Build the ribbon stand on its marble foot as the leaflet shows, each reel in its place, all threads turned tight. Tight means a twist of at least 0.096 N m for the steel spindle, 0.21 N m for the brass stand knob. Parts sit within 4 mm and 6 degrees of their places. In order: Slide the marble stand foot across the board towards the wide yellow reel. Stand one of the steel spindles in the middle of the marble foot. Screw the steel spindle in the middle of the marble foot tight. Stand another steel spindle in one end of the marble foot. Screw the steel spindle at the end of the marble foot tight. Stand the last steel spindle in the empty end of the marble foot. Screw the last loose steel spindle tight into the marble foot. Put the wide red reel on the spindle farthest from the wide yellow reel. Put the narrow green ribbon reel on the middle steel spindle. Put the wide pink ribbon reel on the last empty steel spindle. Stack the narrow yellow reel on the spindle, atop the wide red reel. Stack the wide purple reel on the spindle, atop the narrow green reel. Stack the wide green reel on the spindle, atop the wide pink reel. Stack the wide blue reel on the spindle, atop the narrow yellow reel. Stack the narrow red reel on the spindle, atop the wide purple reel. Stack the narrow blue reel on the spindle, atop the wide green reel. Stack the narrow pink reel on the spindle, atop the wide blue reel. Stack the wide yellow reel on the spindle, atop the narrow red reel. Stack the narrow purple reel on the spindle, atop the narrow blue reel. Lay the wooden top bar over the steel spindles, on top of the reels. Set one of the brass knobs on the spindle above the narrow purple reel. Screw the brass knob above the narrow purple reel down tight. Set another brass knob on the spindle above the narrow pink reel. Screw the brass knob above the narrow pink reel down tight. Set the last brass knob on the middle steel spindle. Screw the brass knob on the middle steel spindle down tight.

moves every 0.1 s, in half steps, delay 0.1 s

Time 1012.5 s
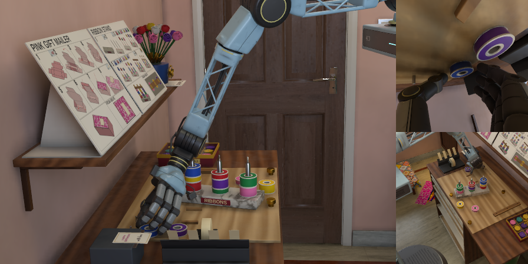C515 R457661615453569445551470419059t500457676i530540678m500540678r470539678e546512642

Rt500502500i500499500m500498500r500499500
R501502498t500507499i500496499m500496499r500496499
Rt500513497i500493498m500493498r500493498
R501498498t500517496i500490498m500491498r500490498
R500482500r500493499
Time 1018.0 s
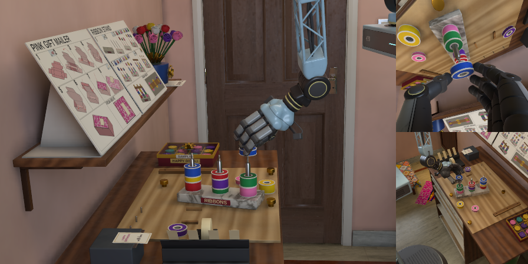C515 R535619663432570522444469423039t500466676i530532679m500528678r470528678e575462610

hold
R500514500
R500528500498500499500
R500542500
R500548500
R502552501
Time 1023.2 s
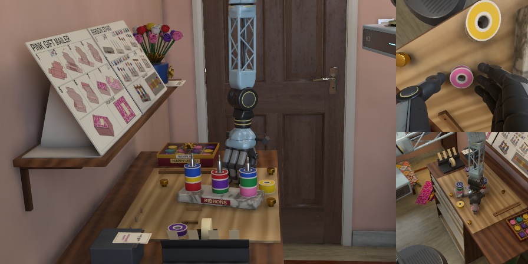C515 R534662710498600497440497420066t500452676i530542678m500541678r470542678e547478712

Rt500512500i500495500m500495500r500495500
Rt500505500i500496500m500496500r500496500
R502500501t500501500i500499500m500499500r500499500
Rt500505499i500496499m500495499r500496499
R500488500t500511497i500494498m500492498r500494498
R498470499t500514496i500493498m500491498r500493498
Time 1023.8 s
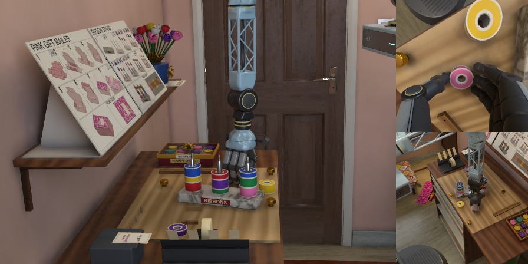C515 R534663710498600498440497420051t500461676i530533678m500535678r470533678e547479711

R487450490t500513497i500494499m500489498r500494499
R469438478t500510498r500497500
R451428465t500507499m500489498
R437420457t500505500i500501501r500501501
R430416453t500503500i500502501m500490499r500502501
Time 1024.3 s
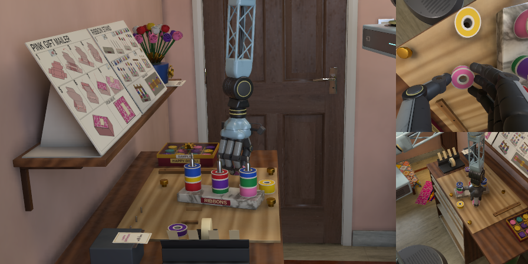C515 R528650706498600498440497420049t500465675i530525676m500537679r470526676e551467711

R430414453t500502500i500503501m500491499r500502501
R430412453t500502500m500493499r500502501
R432412454t500501500i500503501r500503501
R427424451
R421440445t500501499m500494499r500502500
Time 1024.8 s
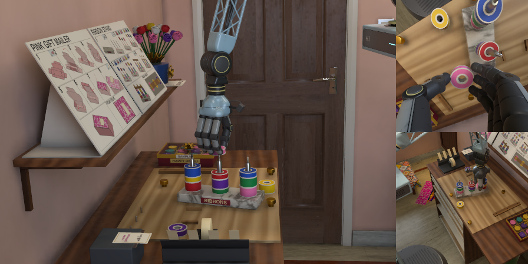C515 R510627693498600498440497420050t500462676i530528678m500536679r470529678e557453710

R422464446
R428486452m500494499
R450504467t500505499i500499499m500493498r500499499
R471516479t500507499i500498499m500492498r500498499
R489516491t500508498r500498499
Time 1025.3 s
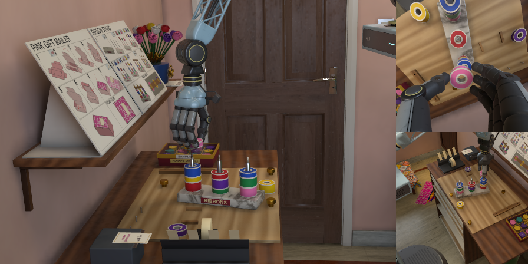C515 R491619680499600498440498420050t500461676i530529678m500535679r470530678e555455705

Rt500508499r500498500
hold
Rm500491498
R500500500t500505499m500493498
R499510502499500502500t500504499r500501500
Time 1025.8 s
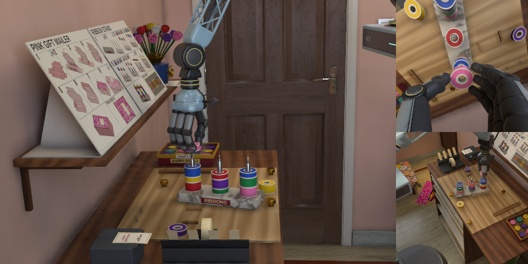C515 R490621679498600498440497420049t500463676i530528677m500535678r470528677e553457704

R500524504495500504500t500503499i500501500
R501540503m500493499
R499552502t500504499m500492499
R501552498t500506499i500499500
R501542498t500507499m500491498r500499500
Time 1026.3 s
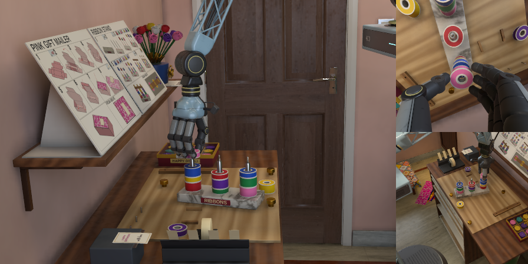C515 R490628680497600496441494420050t500462676i530529677m500535678r470528677e551463705

R502522501
R501508503t500506499
Rt500505499m500493499
Ri500501500r500501500
Rt500504499m500494499
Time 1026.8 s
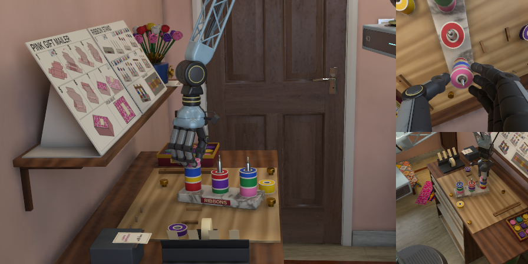C515 R490634680496600496440494420050t500462676i530528677m500535679r470528677e549467705

Rt500502500i500501500m500497499
R500500500t500499500i500499500m500499500r500499500
Ri500501500m500501500r500500499
R500498500t500499500r500501500
R503484499t500499500i500502500m500501500r500502500
R507466500500502500500t500498500i500502500m500502500r500503501
R526454503500512500500t500494500i500507500m500505500r500507501
R552452506500522500500t500491500i500513501m500508500r500513501
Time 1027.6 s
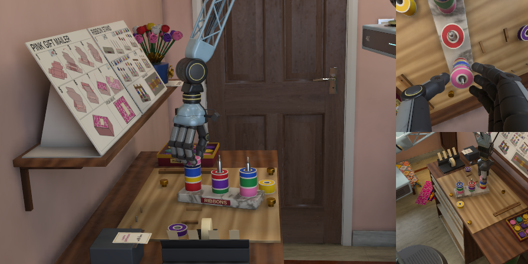C515 R490631679496600496440494420054t500460676i530530677m500537679r470530677e550464705

R576456509500530500500t500489500i500515500m500510499r500516500
R591460510500536500500t500488500i500515500m500511499r500515500
R598468510501540498500t500488500i500514500m500511500r500514500
R602480510502542497500t500488500i500513500m500511500r500512500
R602496510500542496500t500489500i500511500m500510500r500511500
